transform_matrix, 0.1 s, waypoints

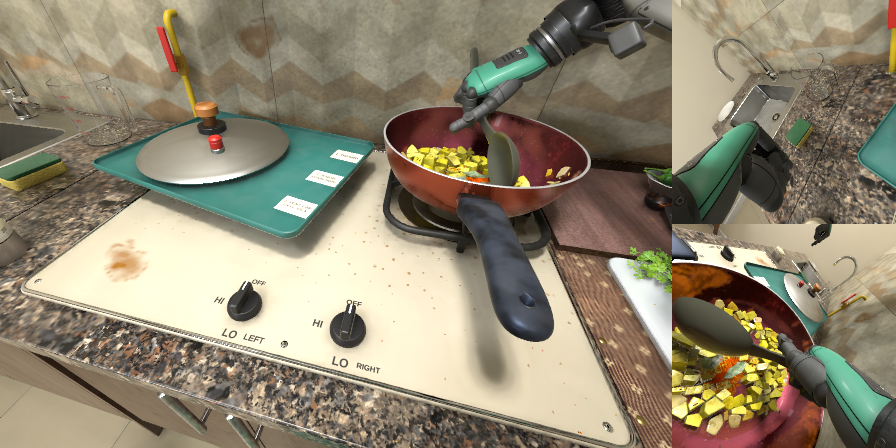R 689 -238 104, 14 -1 -99, 12 99 0, 0, tips 63 97 79, 23 47 59, 5 45 54, -12 44 54, -29 47 72. L 617 517 196, -2 0 -100, -71 -70 2, 0, tips 21 -44 81, 18 -48 124, 6 -44 74, -10 -40 66, -22 -38 60. Base. Head 0 24. Camera 218 0 304, 76 0 -65, 0 -100 0
right matrix: -0.983 0.122 0.138 0.689 0.122 0.992 -0.012 -0.238 -0.138 0.005 -0.990 0.104; gripper: 0.000; thumb: 0.063 0.097 0.079; index: 0.023 0.047 0.059; middle: 0.005 0.045 0.054; ring: -0.012 0.044 0.054; little: -0.029 0.047 0.072
left matrix: 0.703 -0.710 -0.022 0.617 -0.711 -0.704 0.000 0.517 -0.016 0.016 -1.000 0.196; gripper: 0.000; thumb: 0.021 -0.044 0.081; index: 0.018 -0.048 0.124; middle: 0.006 -0.044 0.074; ring: -0.010 -0.040 0.066; little: -0.022 -0.038 0.060
base: 0.000 0.000 0.000
head: 0.001 0.420

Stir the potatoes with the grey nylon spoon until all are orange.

right matrix: -0.981 0.123 0.147 0.690 0.123 0.992 -0.013 -0.238 -0.147 0.006 -0.989 0.103; thumb: 0.064 0.095 0.080; index: 0.023 0.048 0.057; middle: 0.005 0.046 0.053; ring: -0.012 0.045 0.053
left matrix: 0.703 -0.711 -0.020 0.617 -0.711 -0.703 0.003 0.517 -0.017 0.012 -1.000 0.197; thumb: 0.022 -0.045 0.081; index: 0.017 -0.047 0.124
